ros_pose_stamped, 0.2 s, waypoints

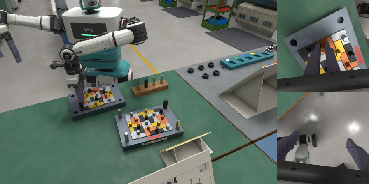R 360 -371 218, 0 0 -100, -26 -97 1, 128. L 452 24 52, 0 0 -100, -97 -23 0, 13. Base. Camera 1080 416 638, -77 -12 -63, -14 99 -2
right_pose: {position: {x: 0.3602, y: -0.3707, z: 0.2184}, orientation: {x: 0.992, y: -0.129, z: -0.002, w: 0.003}}
right_gripper: {position: 0.1280}
left_pose: {position: {x: 0.4517, y: 0.0245, z: 0.0519}, orientation: {x: -0.784, y: 0.621, z: -0.002, w: 0.001}}
left_gripper: {position: 0.0128}
base: {forward: 0.0000, left: 0.0000, turn_left: 0.000}

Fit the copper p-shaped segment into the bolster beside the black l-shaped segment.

right_pose: {position: {x: 0.3603, y: -0.3707, z: 0.2183}, orientation: {x: 0.992, y: -0.129, z: -0.002, w: 0.002}}
left_pose: {position: {x: 0.4517, y: 0.0245, z: 0.0509}, orientation: {x: -0.781, y: 0.624, z: -0.001, w: 0.001}}
left_gripper: {position: 0.0278}
